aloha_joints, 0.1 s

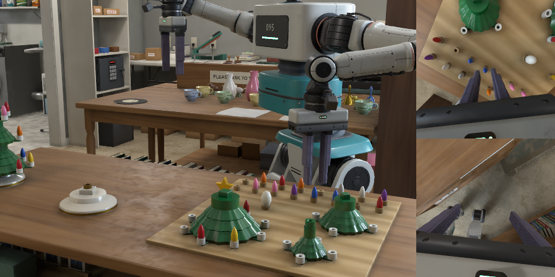R joints 114 44 -93 109 -69 97 -114, 404 -176 1032, 0 0 -100, 0 -100 0, 128. L joints 101 106 -113 127 -100 82 -75, 266 449 827, 0 0 -100, 99 -13 0, 28. Torso joints 326. Base. Camera 955 1465 1203, -37 -90 -23, -92 38 0
[1.767, 1.856, -1.970, 2.221, -1.741, 1.437, -1.313, 0.22, 1.997, 0.762, -1.630, 1.904, -1.201, 1.690, -1.985, 1.00, 0.326, 0.000, 0.000, 0.000]

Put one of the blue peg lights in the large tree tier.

[1.741, 1.842, -2.002, 2.211, -1.767, 1.386, -1.304, 0.22, 1.997, 0.761, -1.631, 1.904, -1.201, 1.690, -1.985, 1.00, 0.326, 0.000, 0.000, 0.000]
